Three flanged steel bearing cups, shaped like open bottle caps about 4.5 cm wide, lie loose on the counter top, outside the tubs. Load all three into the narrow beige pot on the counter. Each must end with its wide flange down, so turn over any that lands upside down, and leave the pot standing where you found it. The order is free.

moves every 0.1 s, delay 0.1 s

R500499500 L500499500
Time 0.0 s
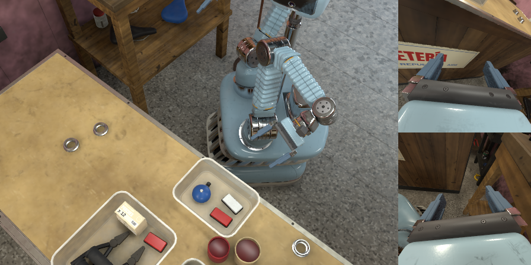C559 R481782574433545441426463556094e596780603 L542775393419544463448472581094e559760488

R500496500 L500497500
R500490499e500491500 L500491499e500491500
R500482499e500482500 L500482499e500482500
R500475499e500476500 L500475499e500476500
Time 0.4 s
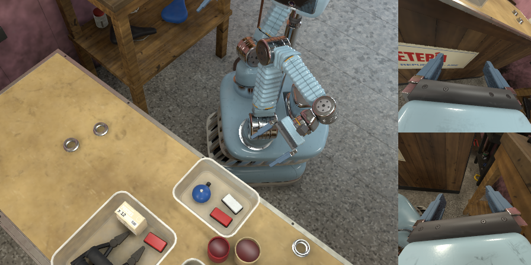C559 R481778574433545441426463556094e596776603 L542771393419544463448472581094e559757488

R500471500e499476499 L500471500e500477499
R500472500e499477499 L500473500e500478499
R500475500e499478500 L500476499e500478500
R500478499e500479500 L500478499e501478500
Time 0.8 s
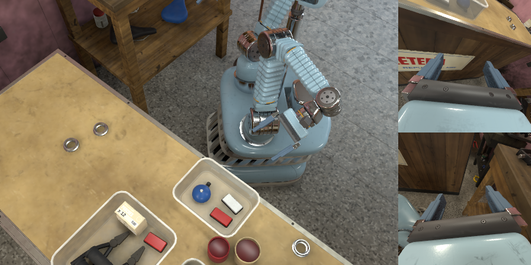C559 R481767574433545441426463556094e596767603 L542761393419544463448472581094e559748487

R500478499e500479500 L500478499e500478500
R500480499e501479500 L501480500e500479500
R500484499e502481501 L501485500e500479501
hold
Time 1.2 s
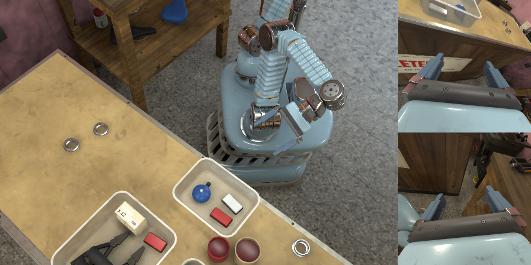C559 R481760574433545441426463556094e596758603 L542753393419544463448472581094e559739488

hold
hold
hold
hold
L500498497500500500462
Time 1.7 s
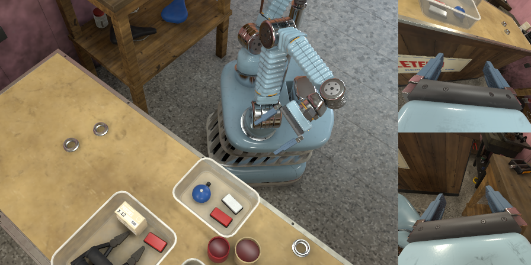C559 R481760574433545441426463556094e596757603 L542753393419544463448472581094e559738488

L502498486499497500500
L505497472498494499500
L509496456497490498500
L512494445496487497500
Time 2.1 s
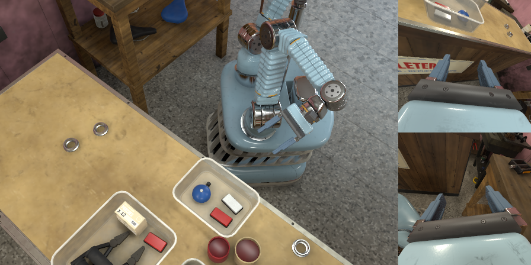C559 R481760574433545441426463556094e596757603 L544752386421545458443474578056e559736482

L513495440496484496500e491493469
L514495439495482495500e488494470
R500499500 L514494440495481495500e488496472
L514494442495480495500e490498474
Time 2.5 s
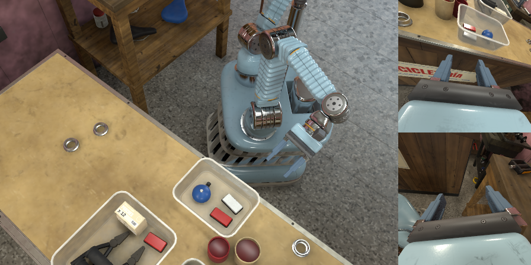C559 R481759573433545441426463556094e596757603 L549750362436546439426483565056e556734469

L514494442495480494500e490499473
L515494441496480494500e491499469
L515494441496482494500e494500465
L515494443497483494500e496502463
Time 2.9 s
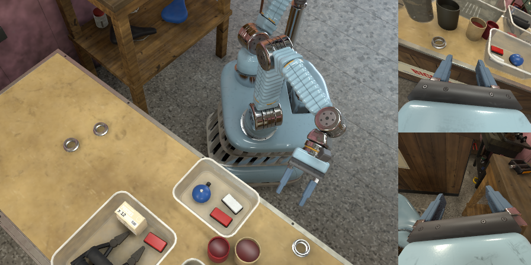C559 R481759574433545441426463556094e596757603 L555748338458547422410492544056e553733456

L513494451498486495500
L510495461498489497500
L507496473498493498500
L505496482498496499500
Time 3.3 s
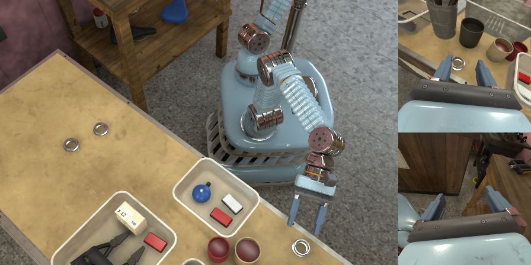C559 R481759573433545441426463556094e596757603 L560747319475548416404499528056e553735443

L503497491
L501498497500499500500
hold
hold
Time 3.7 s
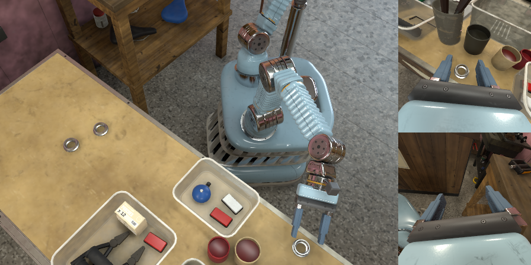C559 R481759573433545441426463556094e596757603 L561747316478547415403500525056e554735441

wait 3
L500498500
hold
hold
L501498501
hold
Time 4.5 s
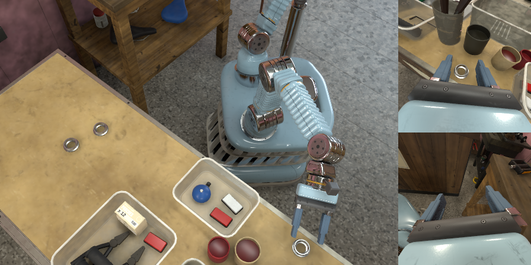C559 R481759573433545441426463556094e596757603 L561746316478547415403500525056e554735441

hold
L499505498
L499512496
L499522494
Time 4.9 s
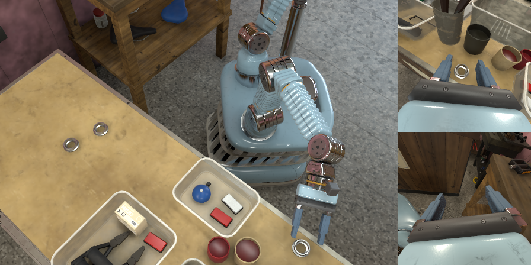C559 R481759573433545441426463556094e596757603 L561749315478547415403500525056e554735441

L499527493
L499524495
L500516497
L500508499499500500500
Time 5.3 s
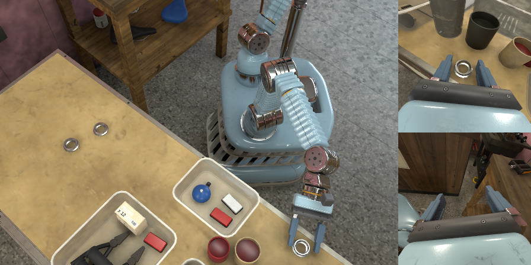C559 R481759573433545441426463556094e596757603 L561758313478547415403500525056e555735441

L500504500
L500501500
hold
hold
L500500500501500499484
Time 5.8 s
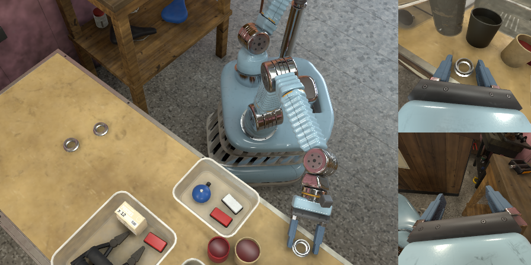C559 R481759574433545441426463556094e596757603 L561759313478546414403500525056e555735441

hold
hold
L501500500500500500500
hold
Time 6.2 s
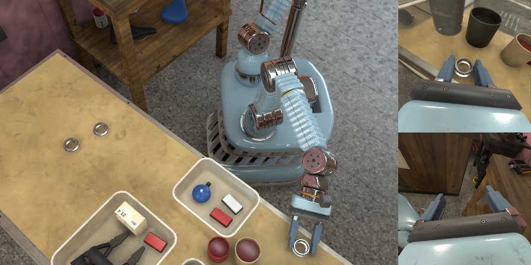C559 R481760574433545441426463556094e596757603 L560759313478547414403500525046e555735441

hold
L500494500500500500490
L498486499
L489478499500501500500
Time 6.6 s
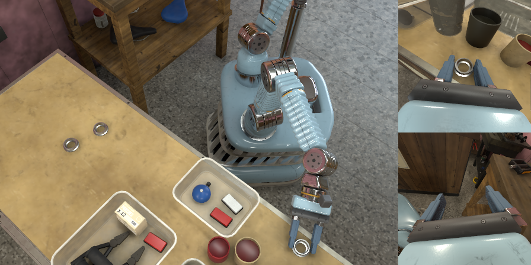C559 R481759573433545441426463556094e596757603 L560758313478547414403500525046e555735441

L480475498
L473472497500502500500
L470471497500503500500
L471475497500503500500
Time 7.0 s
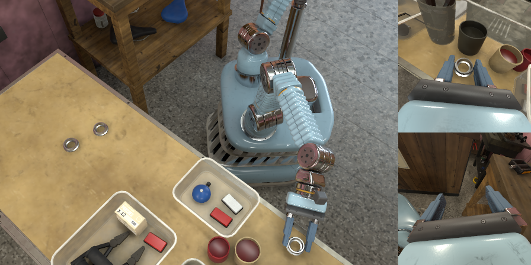C559 R481759573433545441426463556094e596757603 L552748312476547415404500527046e554736439

L476481498
L486489499
L495496500500501500500
hold
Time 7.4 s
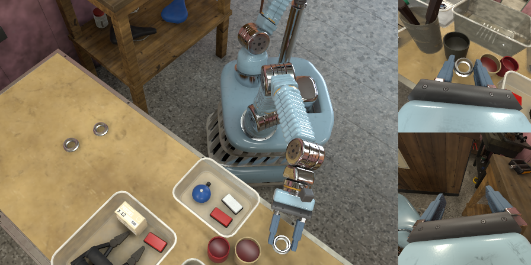C559 R481759573433545441426463556094e596757603 L544742311474547416404500529046e554736437

hold
hold
L490497500500501500500
L478496498499502500500
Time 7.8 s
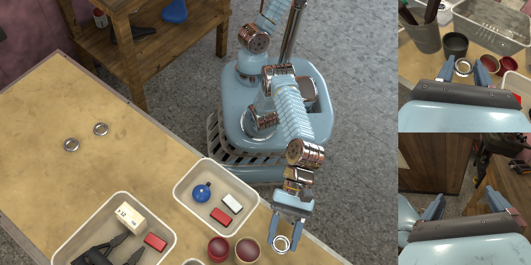C559 R481759573433545441426463556094e596757603 L543742311474547416405500530046e554737437

L465497497499503500500
L459498496500504501500
L463498497500503501500
L472500498500502500500
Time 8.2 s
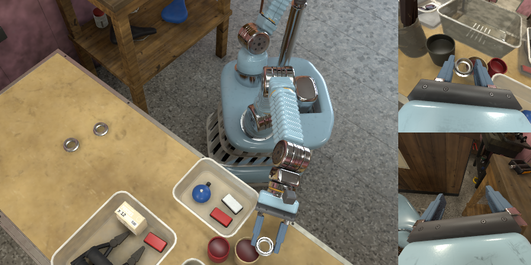C559 R481759573433545441426463556094e596757603 L529742309470547417406500534046e554738433

L484502499
L494505500
L499504500500501501500
L500501501500501501510
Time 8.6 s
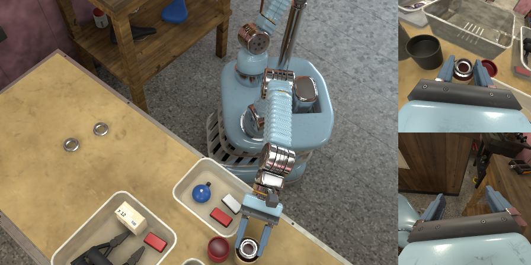C559 R481759573433545441426463556094e596757603 L523744308469547417406500535046e553738433

L501500500500500500500
hold
hold
L501498501
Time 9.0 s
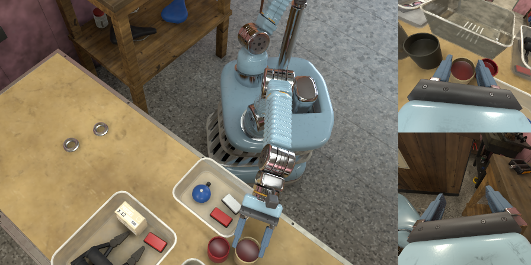C559 R481759573433545441426463556094e596757603 L523744308469547417406500535056e553738433

hold
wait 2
L493494507500502500500e494499505
L484490515500503500500e492498510
L472489526500505500500
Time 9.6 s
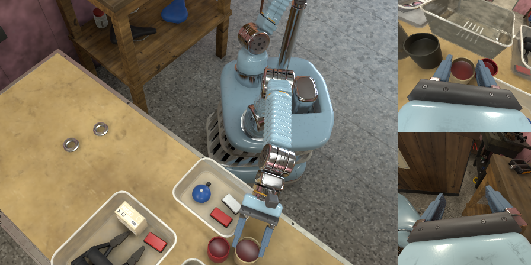C559 R481759573433545441426463556094e596757603 L521743310467547418407500537056e551737435

L463491534500508500500
L458493539500510500500
L458496540500510500500
L458498540500511500500
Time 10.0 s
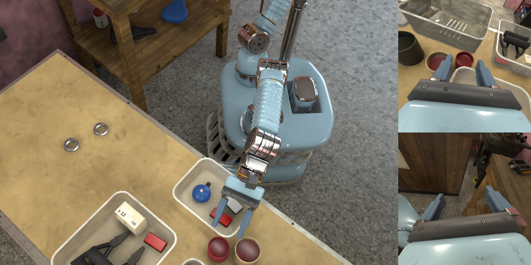C559 R481759573433545441426463556094e596757603 L506740323459547422412500547056e549735445

L457498540500512500500
L458499539500512500500
L458499540501513500500
L458499540501513500500
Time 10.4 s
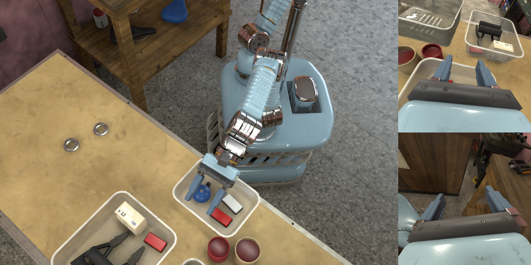C559 R481760573433545441426463556094e596757603 L488740339447546429420501560056e549734453

L458499540500514500500
L458500540500514500500
L459503539500514500500
L459505540500513500500
